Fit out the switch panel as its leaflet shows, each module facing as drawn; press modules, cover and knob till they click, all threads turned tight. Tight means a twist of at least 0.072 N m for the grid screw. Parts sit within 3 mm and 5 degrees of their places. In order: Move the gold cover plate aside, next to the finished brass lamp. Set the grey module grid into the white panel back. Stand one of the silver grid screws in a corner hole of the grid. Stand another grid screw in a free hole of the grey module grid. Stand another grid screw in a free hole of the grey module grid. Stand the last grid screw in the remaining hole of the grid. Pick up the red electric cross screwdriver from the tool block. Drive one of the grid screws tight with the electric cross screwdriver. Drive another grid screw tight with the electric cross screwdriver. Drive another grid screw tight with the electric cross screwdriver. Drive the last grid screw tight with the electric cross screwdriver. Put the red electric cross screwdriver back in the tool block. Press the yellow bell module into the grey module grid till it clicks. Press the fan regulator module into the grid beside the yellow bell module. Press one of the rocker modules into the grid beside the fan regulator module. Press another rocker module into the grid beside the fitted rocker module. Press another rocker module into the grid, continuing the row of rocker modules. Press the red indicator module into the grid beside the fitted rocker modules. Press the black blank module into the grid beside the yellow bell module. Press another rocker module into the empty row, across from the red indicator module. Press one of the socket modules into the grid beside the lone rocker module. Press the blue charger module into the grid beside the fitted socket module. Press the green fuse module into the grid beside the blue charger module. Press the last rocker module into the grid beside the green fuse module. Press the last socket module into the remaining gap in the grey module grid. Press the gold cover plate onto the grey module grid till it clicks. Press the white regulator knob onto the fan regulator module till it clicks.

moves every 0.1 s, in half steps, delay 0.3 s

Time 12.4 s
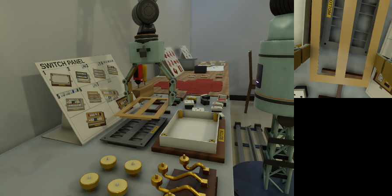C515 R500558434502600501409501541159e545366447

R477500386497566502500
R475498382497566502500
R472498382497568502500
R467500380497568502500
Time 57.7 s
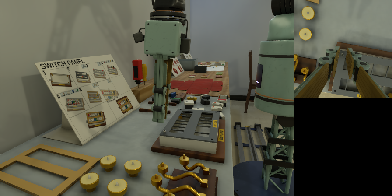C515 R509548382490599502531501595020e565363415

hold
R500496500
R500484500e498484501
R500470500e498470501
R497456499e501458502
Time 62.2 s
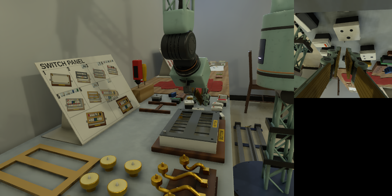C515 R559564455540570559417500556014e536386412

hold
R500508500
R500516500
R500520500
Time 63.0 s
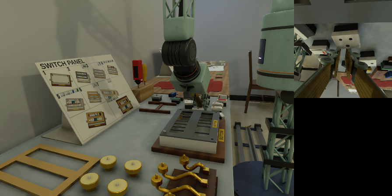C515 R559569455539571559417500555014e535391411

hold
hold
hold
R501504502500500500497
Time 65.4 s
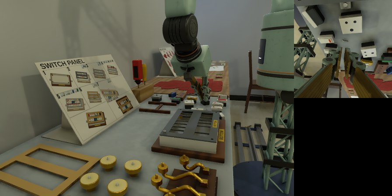C515 R560557453538579548418506556010e538374416

R503502510461474500500
R503502510464472502500
R506504506467468503505
R507506508466456509500
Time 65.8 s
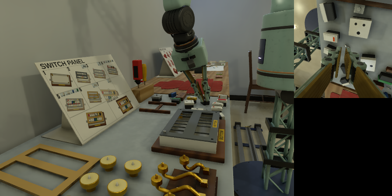C515 R560558455536590526410526535010e533365433

R510504508466446513508
R509502507471450515500
R506504506479460512500
R509506507486466511500
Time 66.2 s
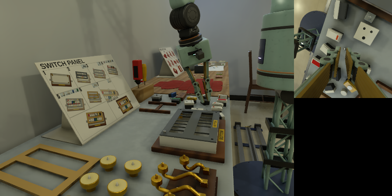C515 R562559457526596512404527501018e532360443

R508506509487468510500
R505504504488462512500
R506504503490456515500
R508508502493452516500
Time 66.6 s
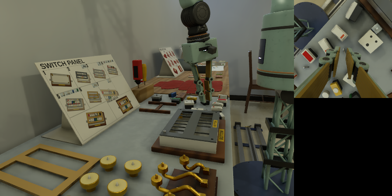C515 R563560458514599503407514465018e530360449

R506516503495456515500
R506526503498462513500
R504530502500476507500
R503526501
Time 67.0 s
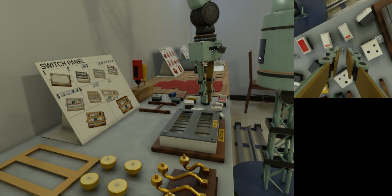C515 R565561459504600500421504439018e528362449

R500516500
hold
R500500500
hold
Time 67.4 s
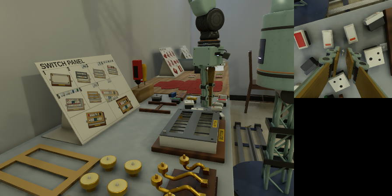C515 R565566459500600500430500428018e525371447

hold
R502506499500498500500
R502516499500496500500
R502520499500496500500
R500518500
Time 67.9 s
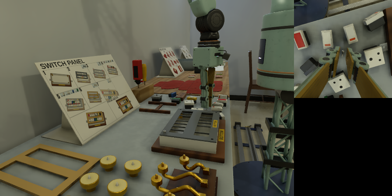C515 R565567459500600500430500428018e525372447

R500512500
R500510500501500502489
hold
hold
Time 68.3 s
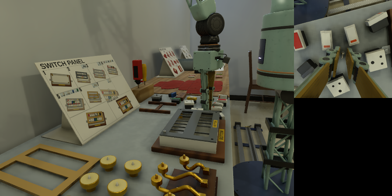C515 R566571459500600500432500427018e524376446

hold
hold
R500490500500500500497
R500478500500502500500
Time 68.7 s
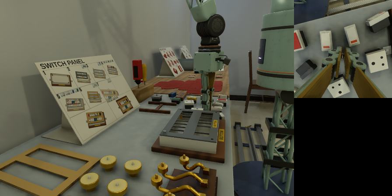C515 R566571459499600500432500427008e524378445

R496466500500518500500
R490458499499540498500
R484462500499560498500
R475472501500572500500
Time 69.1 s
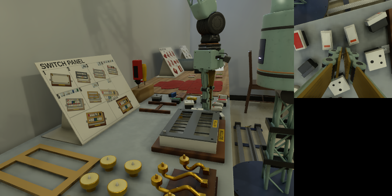C515 R566568459499600500430500428008e524375445

R469482499500576500500
R467486499500578500500
R465492500500578500500
R462496499500578500500
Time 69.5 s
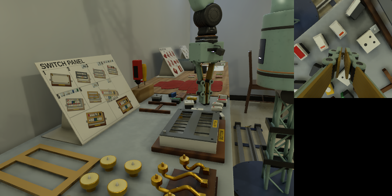C515 R561561459499600500406499467008e528365448

R462498499500576500500
R464498498500576500500
R465502500500578500500
R463504501499578503500
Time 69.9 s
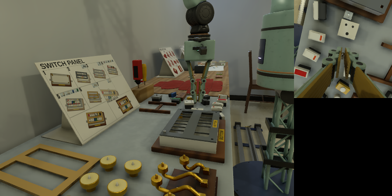C515 R554560459500600500403500524008e529360451

R465508500499578503500
R467512499498578501500
R472518500500574500500
R477522500500566500500
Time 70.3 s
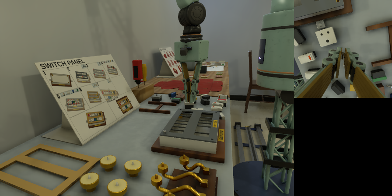C515 R546560459500600500432500573008e529359453

R486526499500546500500
R490528499499528503500
R496522500499514503500
R498514501
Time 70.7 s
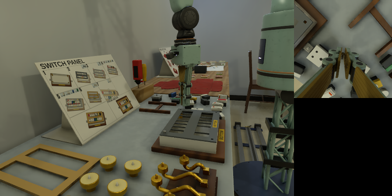C515 R540565459501600500480500598008e526363455

hold
hold
hold
R500508500
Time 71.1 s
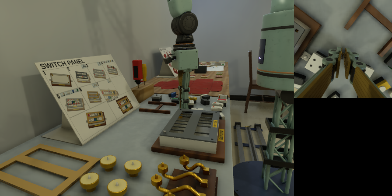C515 R540568459500600500486500599008e525366455

R500514500
R500516500
R500512500500500500512
R499506498
hold
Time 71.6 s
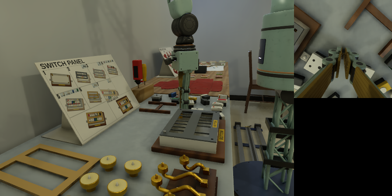C515 R540570459500600500486500599008e524369455

hold
R500498500
R500488500
R500476500501500497500
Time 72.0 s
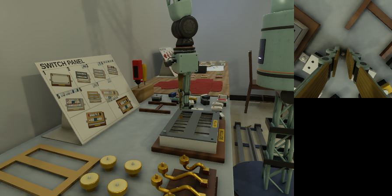C515 R540571459500600500486500599020e524370454

R497474499501500490500
R498482497502500483500
R497488502504500484500
R494492510506500487500
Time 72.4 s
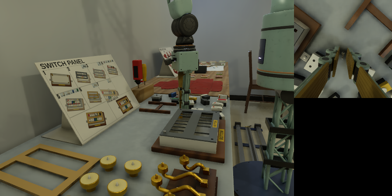C515 R540569459500600500486500599020e525367455

R497496511505500488500
R498498501501500490500
R501498490498500489500
R498498489497500490500
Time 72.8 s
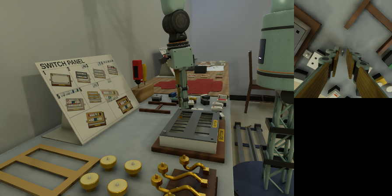C515 R539566459511599503486499599020e526364456

R498500497499500491500
R496498500501500490500
R497498499501500490500
R498498501501500490500
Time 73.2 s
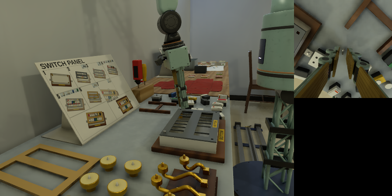C515 R539565458518598503486500599020e526364457

R498498501501500490500
R497498499503500482500
R495498499504500467500
R495498499507500456500
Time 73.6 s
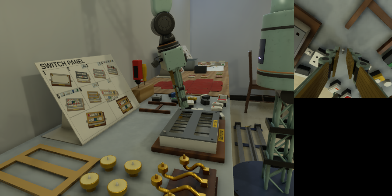C515 R538565458526597504486500599020e525365457

R496498500507500452500
R497500499506500450500
R498500501507500452500
R501500502506500455500
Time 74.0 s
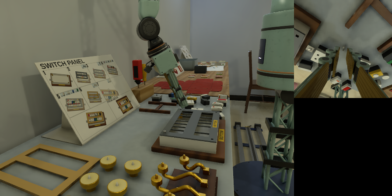C515 R537564458545589507486500599020e522373458

R505504501504500467500
R505514501502502483500
R507516500
hold
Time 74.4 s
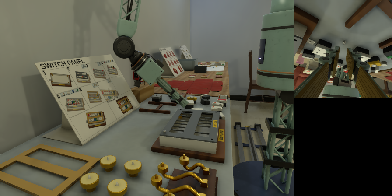C515 R537563458574566511485500599020e514398458

hold
R500500500
hold
R500504500
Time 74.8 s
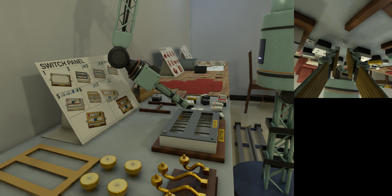C515 R538566458577563511486500599020e513402459

R501512502500502500500
R501520502
R501520502
R500516500
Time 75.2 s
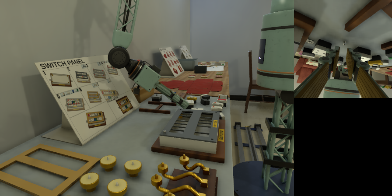C515 R538566458577563510486500599020e513402459

R499510498
R500506500501500502487
R500502500
hold
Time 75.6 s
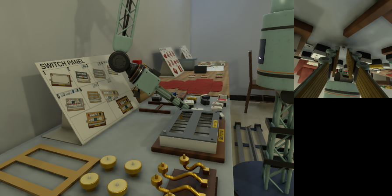C515 R538570459577563510487500599020e513406459

hold
hold
hold
R500494500
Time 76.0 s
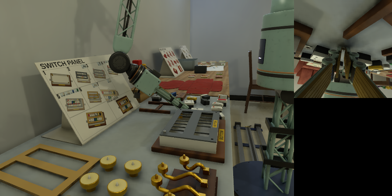C515 R538570459577563510487500599008e513406459

R500486500
R500466500501502502500
R500438500505502504500
R500420484512506512500
R501416455522512522500
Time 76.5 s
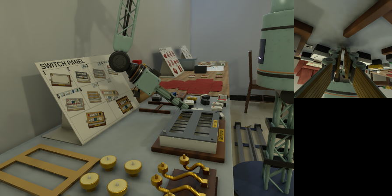C515 R538569459577563510487500599008e513405459

R505424430532518530500
R507442405538522538500
R507462389539526542500
R507478387534528542500
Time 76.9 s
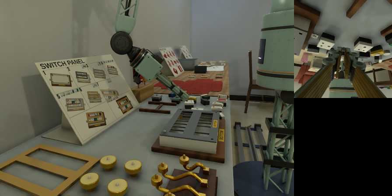C515 R538554455571569512493490599008e518385455

R507486394531526540500
R505490402526526540500
R506492404523526540500
R506490408519526540500
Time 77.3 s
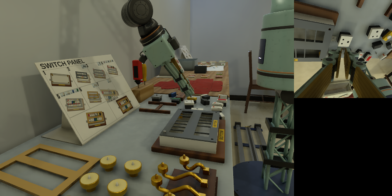C515 R540545430548585523522463591008e538361426

R507492410516526539500
R507492413515526538500
R505494414513524539500
R506496415512524540500
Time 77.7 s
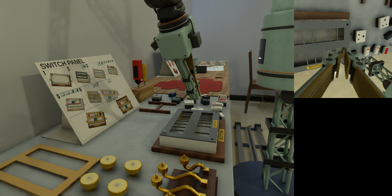C515 R541543410527591531549459577008e554355406

R507496417511524538500
R507496417509524539500
R507504413508524542500
R507512405508524544500
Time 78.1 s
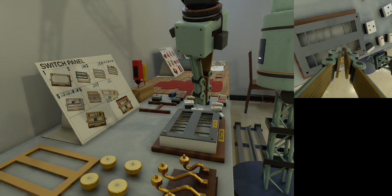C515 R542542392507592538572469562008e570355389

R505526409505522541500
R502548429504514530500
R500558453502508520500
R501550478
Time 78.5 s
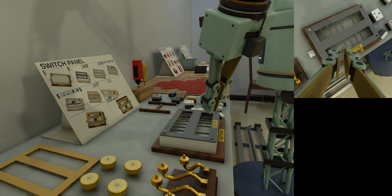C515 R544542375490590543587487547008e581359377

R500532493
R499516503
R498510501
hold
